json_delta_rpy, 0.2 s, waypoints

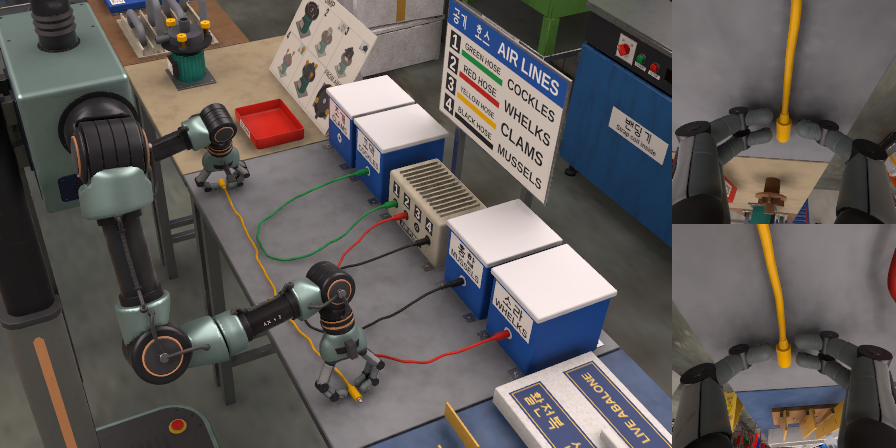R 398 -433 2, 7 -29 -95, 100 8 5, 22, tips 0 -20 129, 12 18 130, -12 19 130. L 386 296 3, 7 29 -96, -100 5 -5, 22, tips 0 20 129, 12 -19 130, -12 -19 131. Base. Camera -55 -1334 1202, 33 71 -62, 91 -42 0

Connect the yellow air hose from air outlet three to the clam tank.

{"right": {"position": {"x": -0.4, "y": -0.9, "z": -1.3}, "rotation": {"roll": -0.1, "pitch": 0.2, "yaw": -0.1}, "grip": 0.16, "thumb": {"thumb_x": 0.0, "thumb_y": 3.0, "thumb_z": 0.0}, "index": {"index_x": 0.0, "index_y": -1.0, "index_z": 2.0}, "middle": {"middle_x": 0.0, "middle_y": -3.0, "middle_z": 0.0}}, "left": {"position": {"x": 0.2, "y": -0.5, "z": -0.8}, "rotation": {"roll": 0.1, "pitch": 0.0, "yaw": 0.1}, "grip": 0.15, "thumb": {"thumb_x": 0.0, "thumb_y": -3.0, "thumb_z": 0.0}, "index": {"index_x": 0.0, "index_y": 3.2, "index_z": 1.0}, "middle": {"middle_x": 0.0, "middle_y": 3.0, "middle_z": 0.0}}, "base": {"forward": 0.0, "left": -0.1, "turn_left": 0.0}}
